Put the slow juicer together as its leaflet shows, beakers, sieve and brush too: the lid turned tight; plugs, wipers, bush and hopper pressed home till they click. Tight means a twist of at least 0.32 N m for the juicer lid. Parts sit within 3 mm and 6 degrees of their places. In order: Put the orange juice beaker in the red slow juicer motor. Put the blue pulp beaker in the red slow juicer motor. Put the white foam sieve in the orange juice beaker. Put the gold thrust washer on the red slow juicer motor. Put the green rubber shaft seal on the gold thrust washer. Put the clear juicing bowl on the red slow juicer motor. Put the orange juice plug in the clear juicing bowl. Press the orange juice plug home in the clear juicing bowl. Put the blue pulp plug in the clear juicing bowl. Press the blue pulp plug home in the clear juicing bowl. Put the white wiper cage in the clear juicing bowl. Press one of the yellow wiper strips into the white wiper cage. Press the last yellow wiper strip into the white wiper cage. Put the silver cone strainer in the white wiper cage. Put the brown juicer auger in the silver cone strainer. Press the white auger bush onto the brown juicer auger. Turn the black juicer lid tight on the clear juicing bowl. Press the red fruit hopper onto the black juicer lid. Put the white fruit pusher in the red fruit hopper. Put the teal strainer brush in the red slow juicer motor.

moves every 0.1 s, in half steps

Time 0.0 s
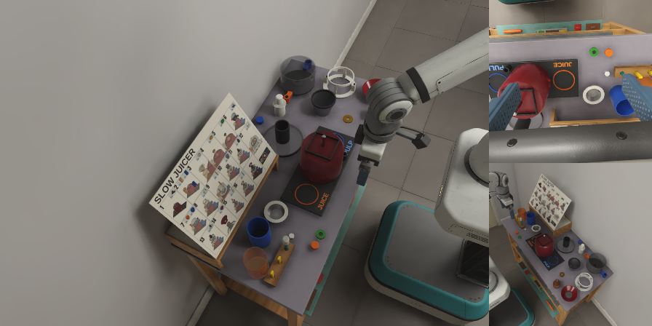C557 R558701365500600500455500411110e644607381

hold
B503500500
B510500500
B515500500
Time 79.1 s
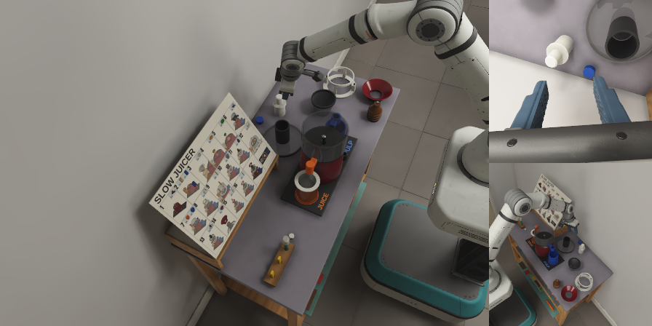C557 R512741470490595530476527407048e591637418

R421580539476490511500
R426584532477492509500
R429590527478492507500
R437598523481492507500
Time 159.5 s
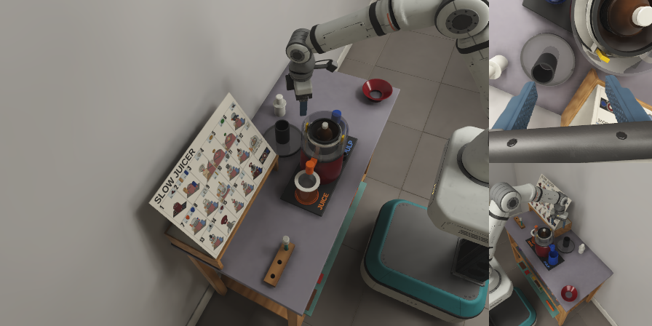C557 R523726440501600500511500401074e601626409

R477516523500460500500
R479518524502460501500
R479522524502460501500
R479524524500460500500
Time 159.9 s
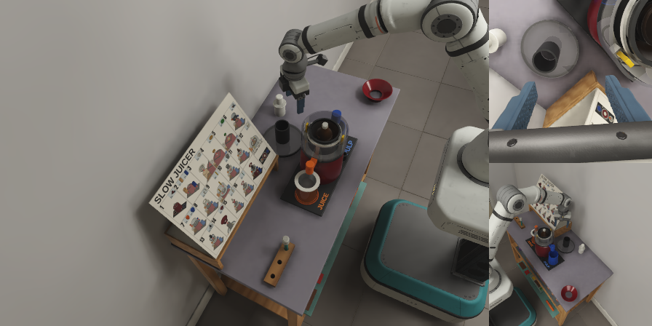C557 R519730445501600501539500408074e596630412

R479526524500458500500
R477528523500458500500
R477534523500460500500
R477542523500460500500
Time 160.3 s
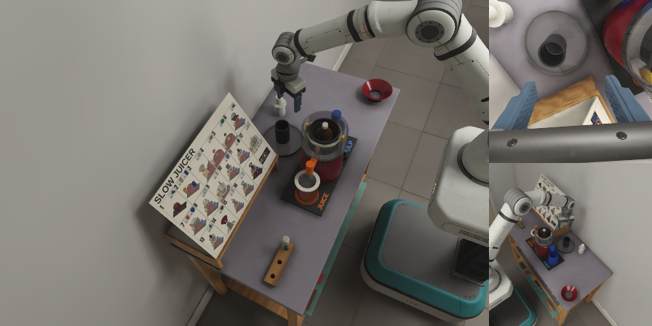C557 R515735449501600500561499421074e591636416

R479550524499460502500
R479558524499460502500
R481574521502464501500
R483588518502470501500
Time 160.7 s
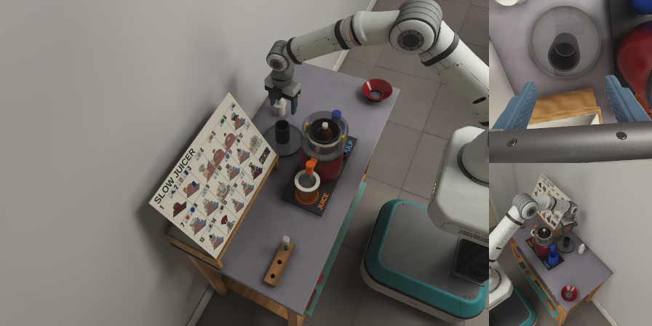C557 R510746454501600500581499441074e584645420

R488578511500480500500
R496556507
R499528502
R501510498502500501500
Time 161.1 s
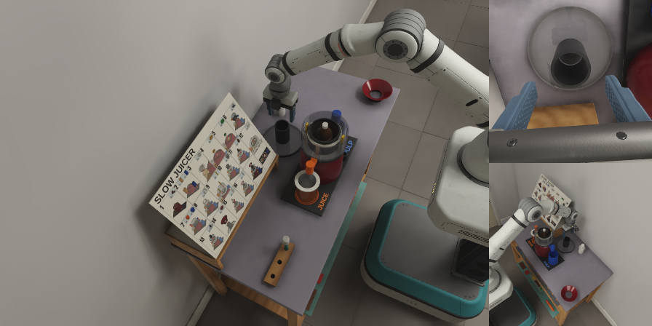C557 R508760456501600500587499451074e580652423

hold
hold
hold
hold
R502514501
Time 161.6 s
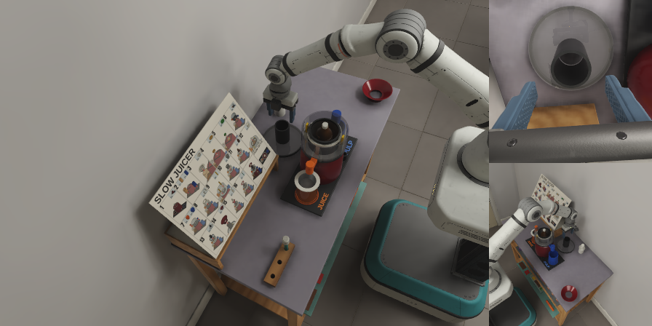C557 R508761456501600501587500452074e580652422

R502532501
R500546500
R500548500
R501548498
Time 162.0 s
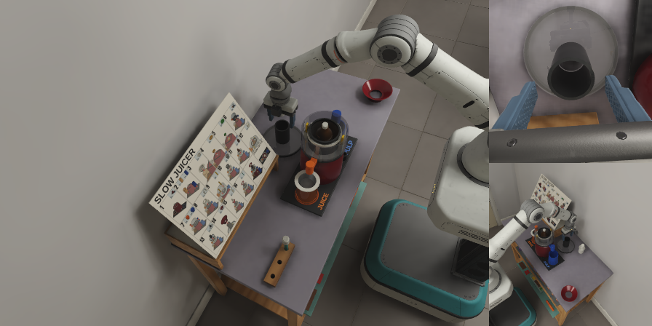C557 R508770456501600501587500452074e578656424

R500546500
R500544500
R500536500
R500522500499500502500
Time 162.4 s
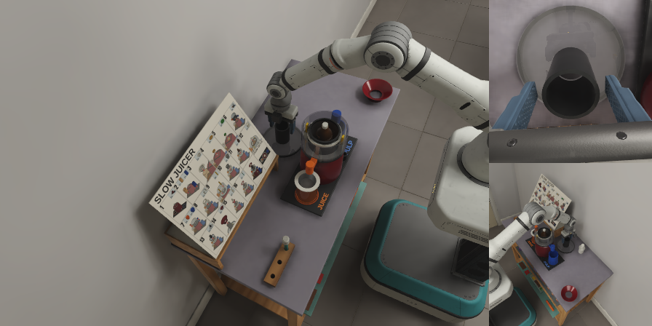C557 R509778456501600501587500452074e575661425

R500506500
hold
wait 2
R500500500500500500473
hold
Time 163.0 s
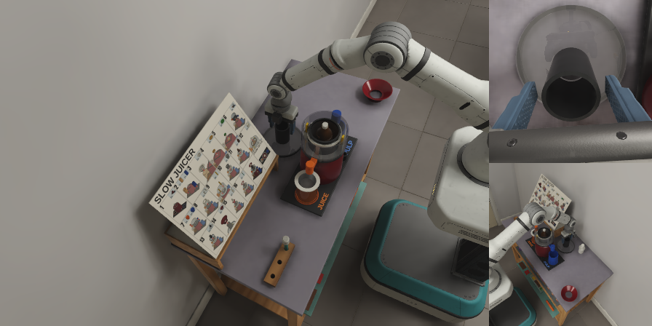C557 R508779456500600500587500452074e575662425

hold
hold
hold
hold
R501496498
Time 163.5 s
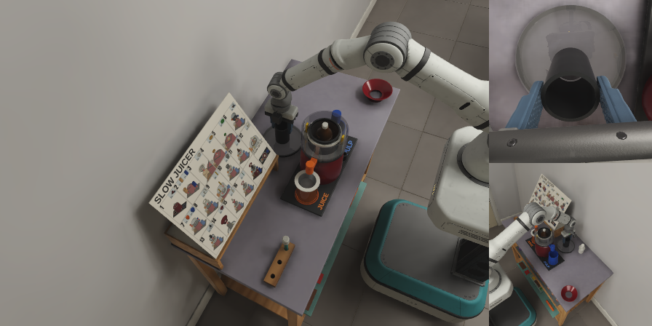C557 R508779456500600500587500452055e575662425

R500480500
R500456500
R500426500
R501402498
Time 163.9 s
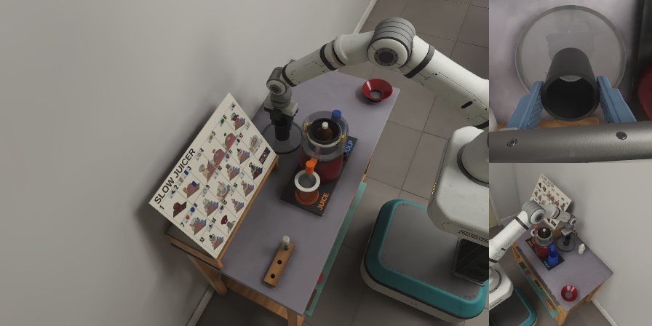C557 R508771456500600500587500452055e577657424

R501388498
R500384500
R500384500
R502384501
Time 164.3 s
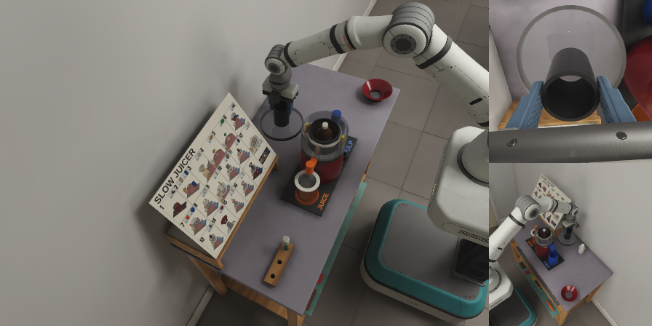C557 R508748456500600500587500452055e584646421

R500384500
R500382500
R501384498500498500500
R506386494500496500500
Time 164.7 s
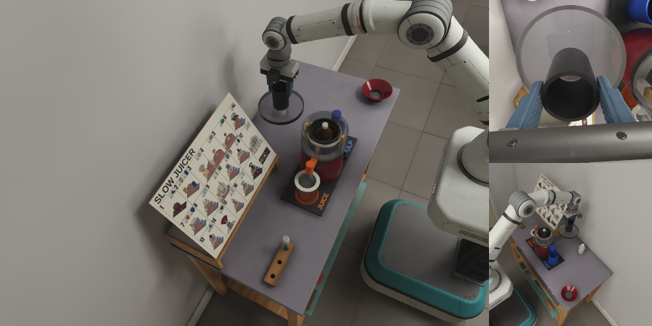C557 R508724456500600500588500452055e590638418

R517394482500486500500
R527406470500476500500
R538430458500468500500
R543452454500464500500
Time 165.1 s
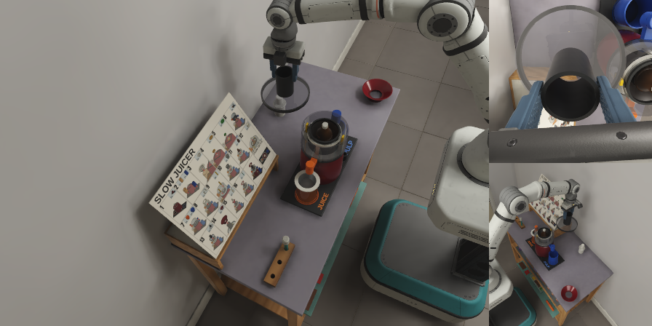C557 R513706451500600500594500465055e597630413

R546474452500460500500
R546484452500460500500
R545492450500460500500
R545496450500460500500
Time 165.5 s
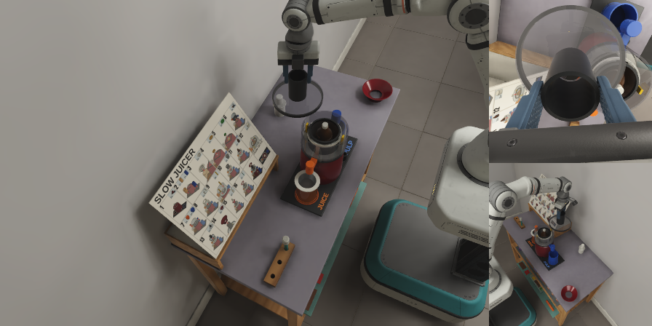C557 R522702441500600500600500493055e607621407

R545502450500460500500
R546506452500462500500
R546508452501462498500
R544512452501460498500
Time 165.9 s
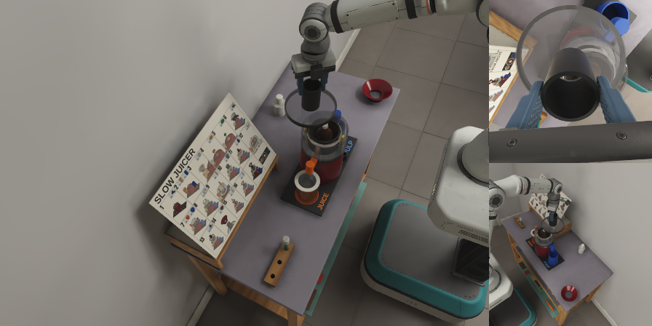C557 R531703431500600501598500521055e616615401

R543514454498462499500
R540514457498466499500
R532510466500472500500
R523508477500480500500
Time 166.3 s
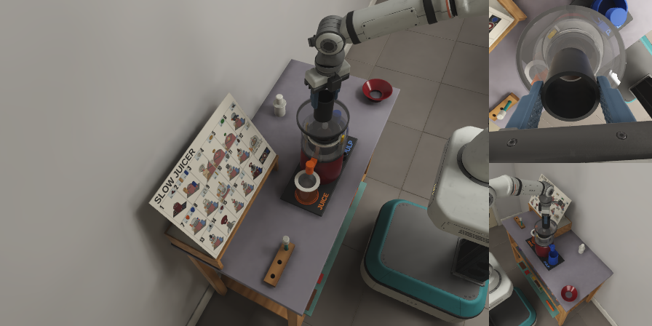C557 R539706422500600500590500544055e623612397

R511504488
hold
R500498500500500500500
hold
hold
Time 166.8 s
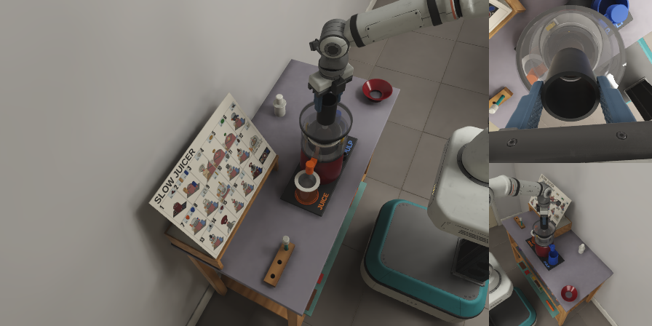C557 R541707421500600500588500548055e624612396

R501514498
R501530498
R501540498
R500538500
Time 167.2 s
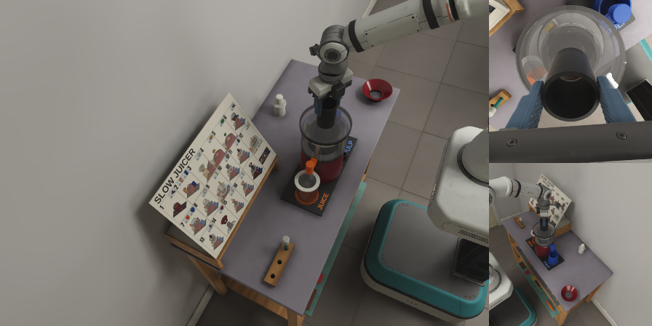C557 R541712420500600500588500548055e622612397

R500530500
R502520501
R502514501
R500512500
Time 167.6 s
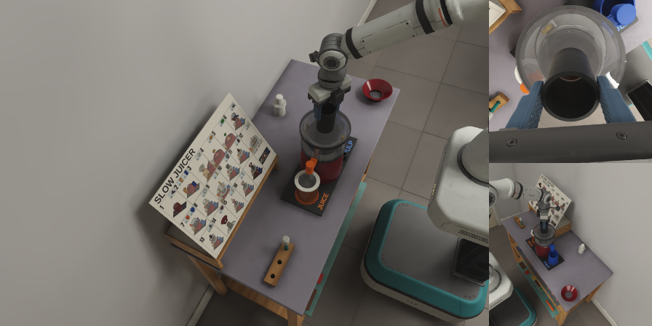C557 R541717421500600500588500548055e620613397

R500508500
hold
hold
R500504500500520500500
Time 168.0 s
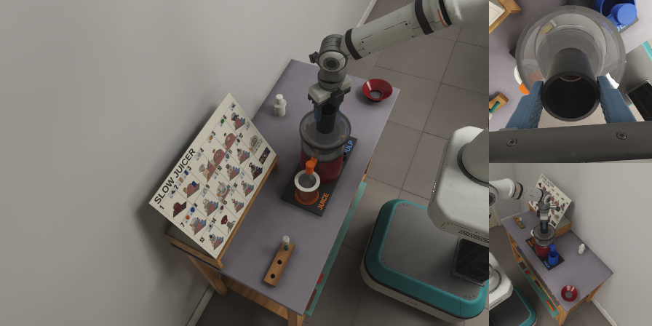C557 R541718421500600500588500548055e620613397

R500504500500544500500
R500504500500574500500
R500504500500594500500
R500504500500604500500
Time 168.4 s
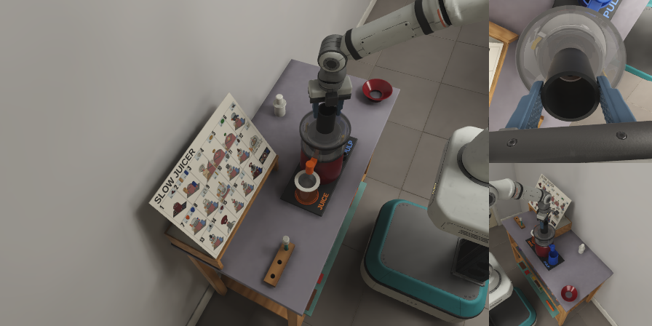C557 R541718421500600500600500495055e620613397

R501504498500606500500
R501504498500608500500
R501504498499608502500
R501502498499606502500
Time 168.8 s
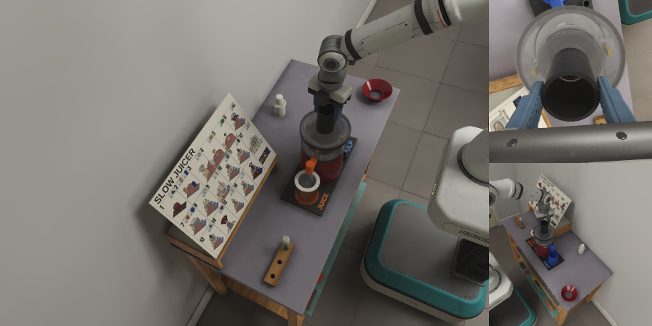C557 R541718421500600500576500435055e619613397

R500502500499606502500
R500502500499608502500
R498502499499606502500
R501502498499606502500
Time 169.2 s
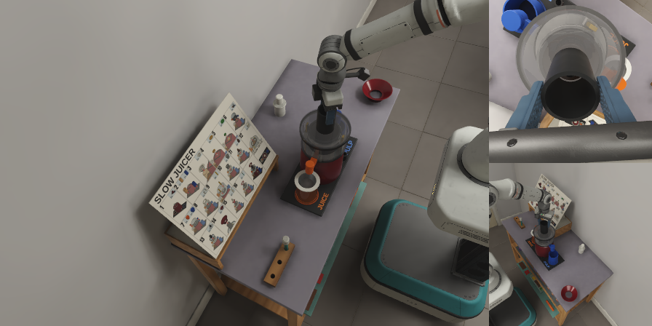C557 R541718421501600500511500401055e619614397

R501502498499606502500
R499500497499606502500
R498500499499604502500
R498500499499594502500
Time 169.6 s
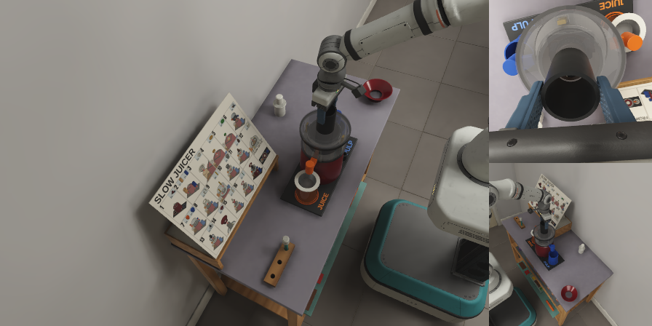C557 R541718421501600500434501425055e619614397

R500500500499580502500
R501500498499560502500
R501500498499546502500
R501500498499536502500
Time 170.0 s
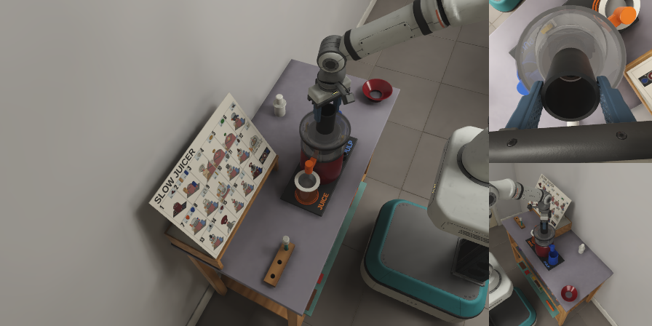C557 R541718421501600500412501452055e619614398

R501500498499530502500
R500498500500528500500
R500498500500526500500
hold
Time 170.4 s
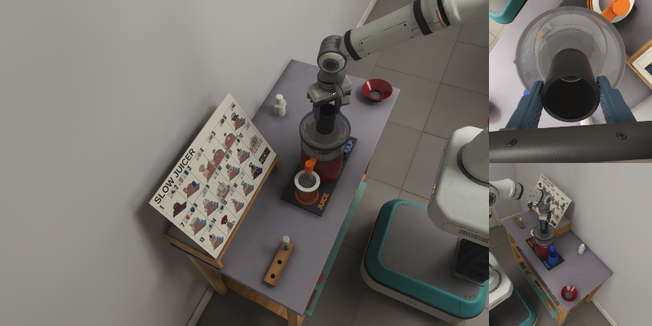C557 R541718421501600500405500468055e619614397

R500498500499512502500
hold
hold
R500498500499514502500
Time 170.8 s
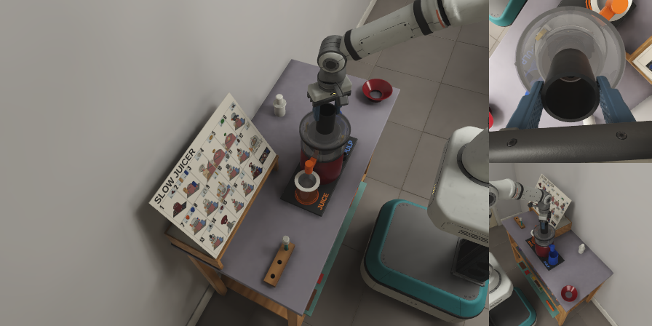C557 R541718421500600500405500470055e619614398

R500498500499522502500
R500500500499530502500
R500500500499534502490
R500500500499536502500
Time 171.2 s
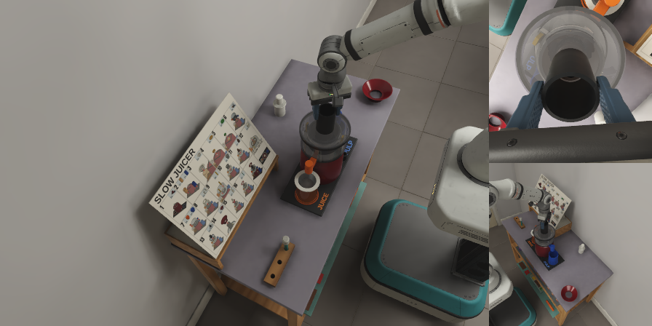C557 R541718421500600500401500486055e619614397

R500500500499536502500
R500500500499534502500
R500500500499530502500
R500500500499522502500
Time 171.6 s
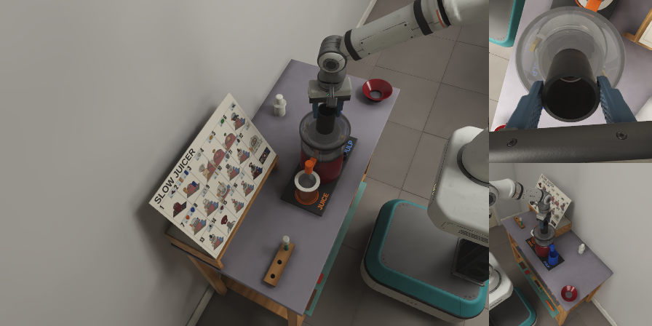C557 R541718420500600500400500502056e619614397

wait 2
R502500501499506502500
R502500501499502502500
R502500501499500502500
R500500500499498502500
